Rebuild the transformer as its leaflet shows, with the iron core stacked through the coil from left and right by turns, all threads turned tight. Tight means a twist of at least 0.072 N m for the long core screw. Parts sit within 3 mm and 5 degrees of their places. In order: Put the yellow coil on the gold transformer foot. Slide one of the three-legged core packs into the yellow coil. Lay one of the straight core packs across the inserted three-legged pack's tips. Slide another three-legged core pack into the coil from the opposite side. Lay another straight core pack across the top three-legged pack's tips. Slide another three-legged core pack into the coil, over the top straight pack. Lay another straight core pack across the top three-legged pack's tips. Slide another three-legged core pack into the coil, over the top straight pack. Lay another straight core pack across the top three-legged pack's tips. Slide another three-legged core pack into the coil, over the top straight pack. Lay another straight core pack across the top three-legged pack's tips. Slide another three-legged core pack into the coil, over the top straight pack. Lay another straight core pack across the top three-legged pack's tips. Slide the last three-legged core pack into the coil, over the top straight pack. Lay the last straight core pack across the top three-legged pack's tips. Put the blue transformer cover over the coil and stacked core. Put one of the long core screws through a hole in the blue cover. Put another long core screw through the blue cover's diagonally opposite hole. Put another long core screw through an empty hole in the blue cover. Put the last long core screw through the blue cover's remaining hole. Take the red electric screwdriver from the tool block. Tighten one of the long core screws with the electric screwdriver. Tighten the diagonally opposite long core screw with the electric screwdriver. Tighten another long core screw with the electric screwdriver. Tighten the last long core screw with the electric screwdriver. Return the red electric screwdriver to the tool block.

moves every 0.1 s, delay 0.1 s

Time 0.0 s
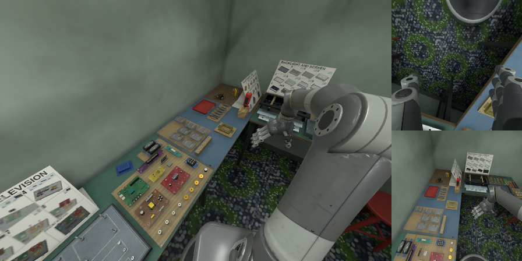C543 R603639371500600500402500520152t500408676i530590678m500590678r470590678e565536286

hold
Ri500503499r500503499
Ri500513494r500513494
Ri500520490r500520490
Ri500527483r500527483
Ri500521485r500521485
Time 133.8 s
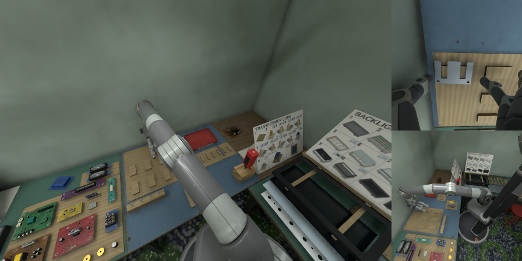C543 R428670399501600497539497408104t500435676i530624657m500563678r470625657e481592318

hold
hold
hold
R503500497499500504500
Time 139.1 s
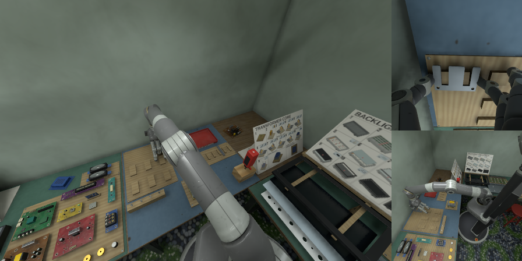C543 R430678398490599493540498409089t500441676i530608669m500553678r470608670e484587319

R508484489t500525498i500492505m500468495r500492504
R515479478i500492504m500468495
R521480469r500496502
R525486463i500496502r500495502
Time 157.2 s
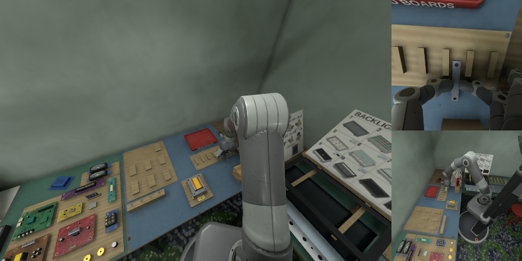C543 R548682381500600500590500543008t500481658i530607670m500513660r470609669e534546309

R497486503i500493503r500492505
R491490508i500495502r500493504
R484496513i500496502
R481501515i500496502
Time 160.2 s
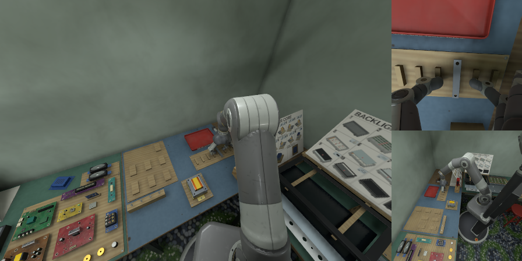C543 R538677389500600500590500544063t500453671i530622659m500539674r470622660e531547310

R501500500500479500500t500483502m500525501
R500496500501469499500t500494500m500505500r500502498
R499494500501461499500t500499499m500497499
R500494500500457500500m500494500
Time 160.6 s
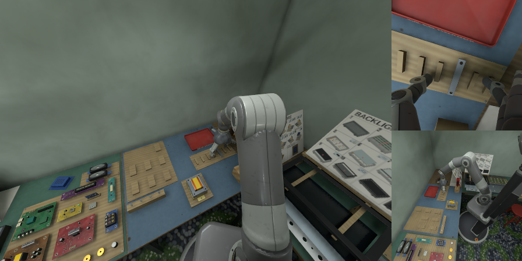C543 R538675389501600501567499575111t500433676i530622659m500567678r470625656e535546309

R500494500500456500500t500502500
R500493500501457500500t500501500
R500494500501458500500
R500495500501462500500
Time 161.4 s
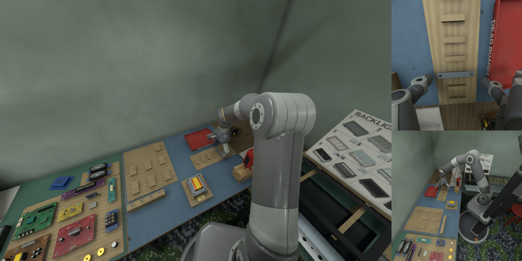C543 R538671389499600503461497592104t500435676i530622659m500563678r470625657e545544307

hold
R500500500500500500500
R500500500500500500500
hold
R500504500
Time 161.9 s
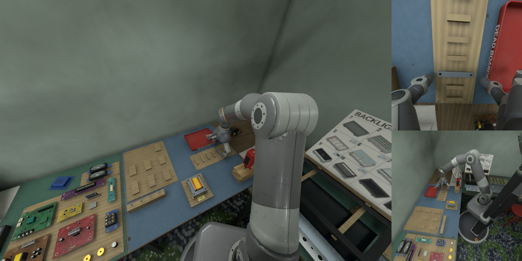C543 R538671389499600503457497590104t500435676i530622659m500563678r470625657e545544307

R499512500
R499517500
R499517500
R500511500
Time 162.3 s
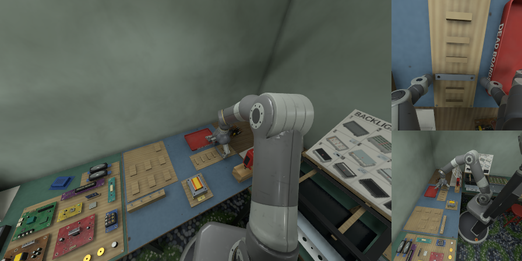C543 R538676389499600502457497590104t500435676i530622659m500563678r470625657e545547310

hold
hold
hold
R500500499t500507500i500502498m500492500
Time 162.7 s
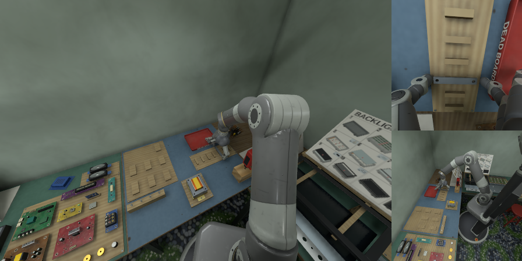C543 R538678389499600503458497590104t500435676i530622659m500563678r470625657e545547310

Rt500501500m500497500
R501500499t500511500i500499500m500484499r500495504
Rt500504500i500503497m500496500r500499500
Rt500501500
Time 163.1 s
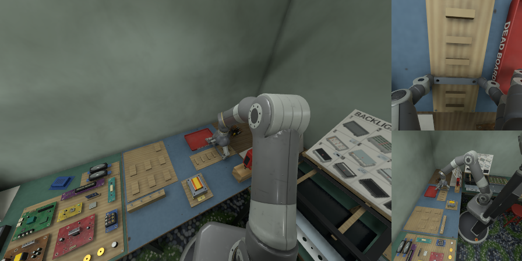C543 R538678389499600503458497590092t500440676i530619662m500555678r470622659e545547310

Rt500510500i500503497m500482499r500498502
Rt500521499i500499501m500464494r500496503
Rt500528498i500495504m500457491r500493506
R499497500i500494505m500460491r500492506
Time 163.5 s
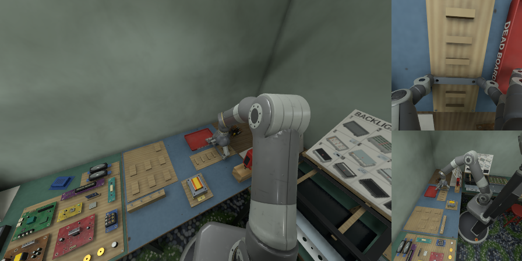C543 R538678389499600503458497590089t500440676i530617664m500552678r470619661e545547310

R498494498t500529497i500493505r500492506
R495490491t500527497i500494504m500463492r500492505
R491487482t500525498m500464494r500492505
R488487476t500524498m500466494r500492505
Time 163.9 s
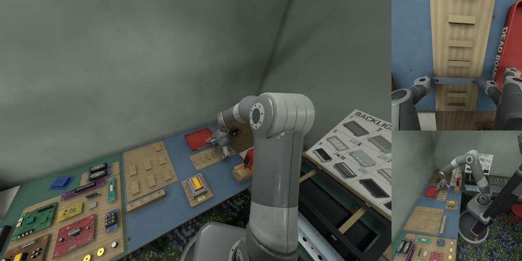C543 R535674384498600503458497590089t500440676i530606672m500553678r470609668e544543305

R487489473t500523498i500502498r500492504
R487491472m500467494r500492504
R486491469r500494504
R482489462
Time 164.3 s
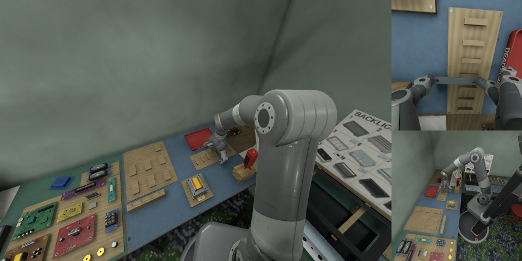C543 R529670372499600503458497590089t500440676i530602674m500553678r470600673e541537295

R478487456r500495503
R477487453
R479488454
R481489460
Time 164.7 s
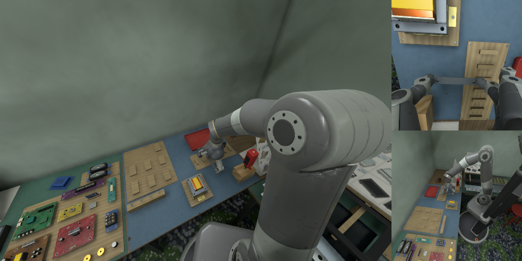C543 R520664352499600504458496590089t500440676i530602674m500553678r470595676e539529277

R484491467
R486493471
R487495473t500529497m500457491
R488499474t500530496m500455489
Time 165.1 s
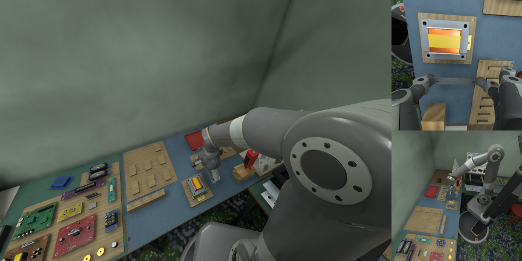C543 R513661338499600503458496590089t500441676i530602674m500553678r470595676e538527265

R489504477t500531496
R493509487m500454489
R498510496
R500507501
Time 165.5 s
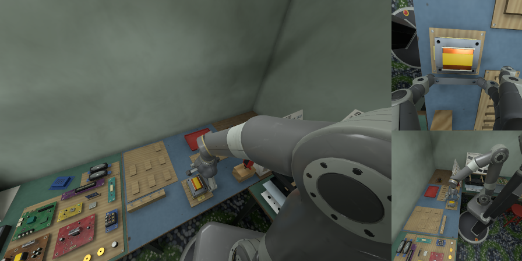C543 R510664331499600503457497590089t500441676i530602674m500553678r470595676e537526263

R500502500
hold
hold
R496501499
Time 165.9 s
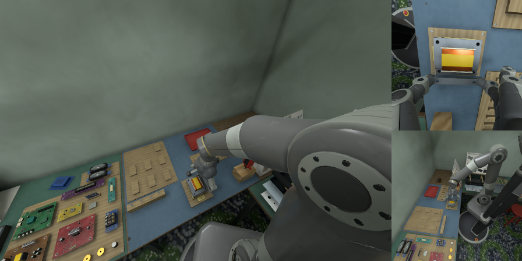C543 R510665331499600503457497590089t500441676i530602674m500553678r470595676e537526264

R492503497
R492505497
R494505497
R496503498
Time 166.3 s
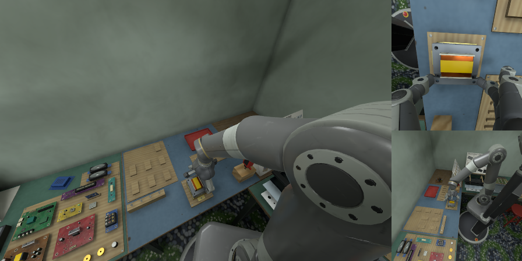C543 R507667330499600503458497590089t500441676i530602674m500553678r470595676e537527266

R497501499
R499501500
R500502500
hold
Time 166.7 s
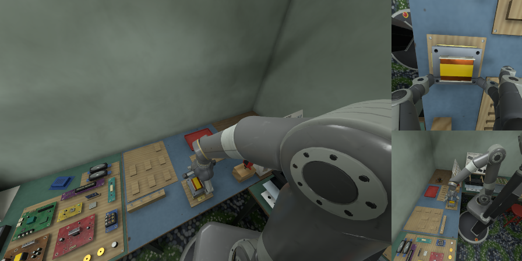C543 R506667330499600503458497590089t500441676i530602674m500553678r470595676e536527266

R500501500
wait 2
Rt500516499i500503498m500476497
Rt500501500i500501500m500500501
Rt500498500m500501500
Rt500497500i500501499m500502500
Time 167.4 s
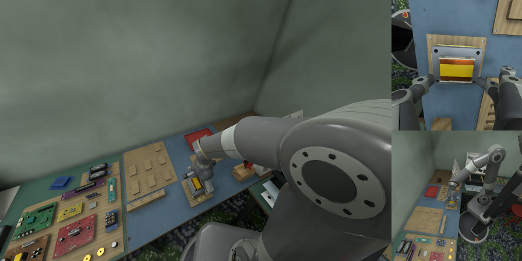C543 R506667330499600503458497590092t500440676i530601675m500555678r470595676e536527266

Rt500497501m500502500
Rt500492501i500507496m500508500r500508496
Rt500490501i500515490m500512500r500517491
Rt500492500i500517488m500509500r500519489
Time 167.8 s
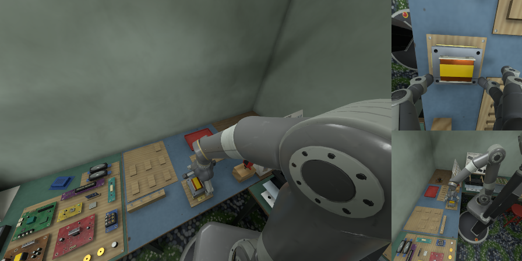C543 R506667330499600503458497590104t500434677i530606672m500561678r470600674e536527266

Rt500497499i500513490r500516489
Rt500501499i500508493m500501500r500512491
Ri500505495r500509492
hold
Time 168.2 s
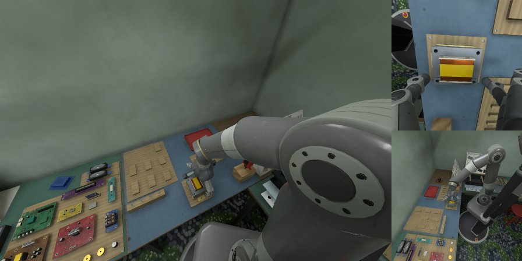C543 R506667330499600503458497590114t500429676i530619662m500567678r470621661e536527266

Ri500503497r500502498
R500498500r500505496
R500492500i500503497r500505496e500492500
R500484500i500504497e500483501
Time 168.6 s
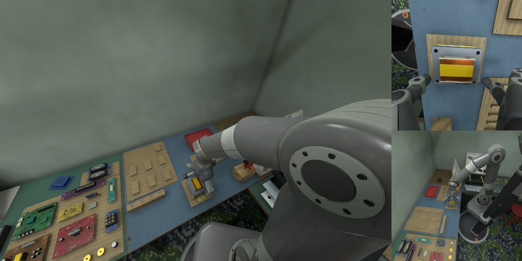C543 R506667330499600503457497590113t500431676i530617664m500567678r470623659e536526266

R500478500e500479500
R501474500i500505496r500501499e500479496
R500476500i500505496e500479497
R500479499i500505496r500502498e500480500
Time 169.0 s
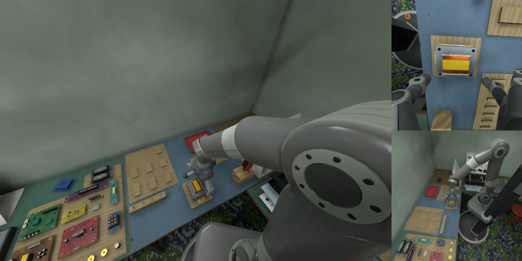C543 R506666330499600503457497590113t500431676i530621661m500567678r470623658e536525265

R500481500e500480501
R500481500e500480501
R500482500e500480502
R500487500e499481506
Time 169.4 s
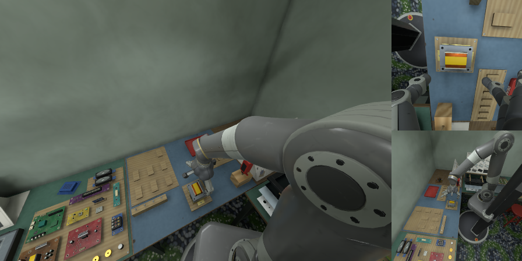C543 R506666330499600503458497590113t500431676i530624657m500567678r470623659e536526265

R500494500e499490505
hold
hold
hold
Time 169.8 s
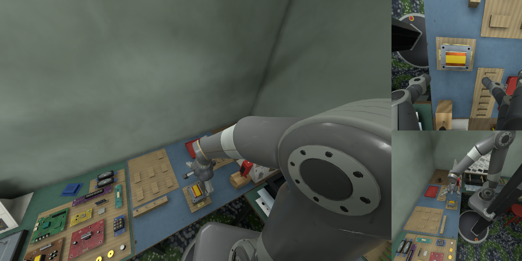C543 R506668330499600502458497591113t500431676i530625657m500567678r470623659e536527266

hold
R500500500
hold
B500500498
R499500500 B500500497
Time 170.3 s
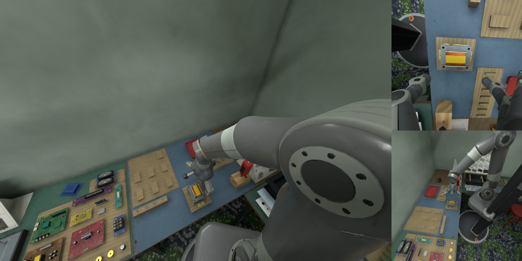C543 R506667330499600503458497590113t500431676i530625657m500567678r470623659e536527266

B499500496
R498500500 B499500495
R498499500500499500500 B499500494
R498499500 B499500493
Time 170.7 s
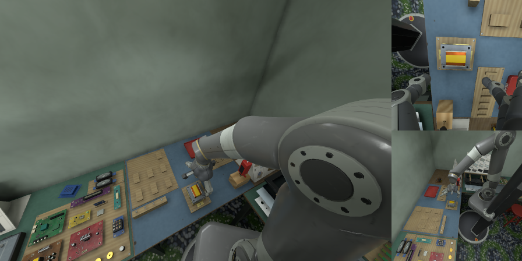C543 R505667330499600503457497590113t500431676i530625657m500567678r470623659e536527267

R497500500500499500500 B499500492
R496500500500499500500 B499500491
R495500500500498500500 B499500490
R494500499500498500500 B499500489
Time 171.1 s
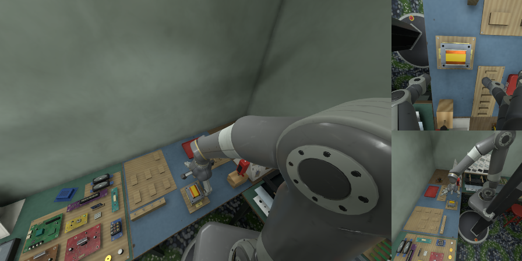C543 R503668330499600502455497589113t500431676i530625657m500567678r470623659e536527267

R494500499500498500500 B498500488
R493500499500498500500 B498500487
R493499498500498500500 B498500486
R492499498500497500500 B498500486
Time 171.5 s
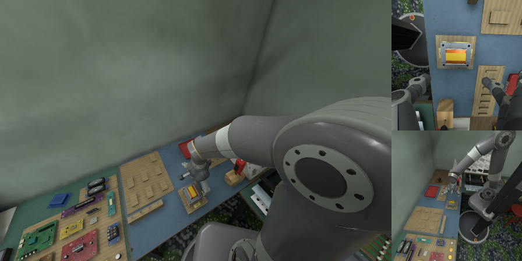C543 R500667329499600502452497588113t500431676i530625657m500567678r470623659e535527268

R492500498500497500500 B498500485
R491500498500497500500 B498500484
R491500498500497501500 B498500483
R491500498500497501500 B497500482
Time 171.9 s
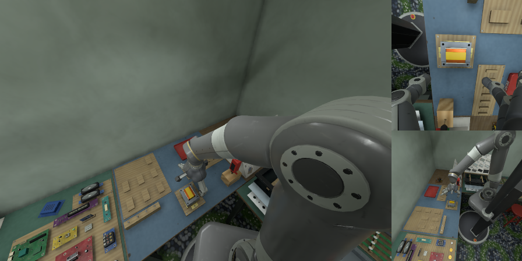C543 R496667329498600503448497585113t500431676i530625657m500567678r470623659e534527268

R490500497500497500500 B497500481
R489500497500497500500 B497500481
R488500497500496500500 B497500480
R488500496500496500500 B497500480
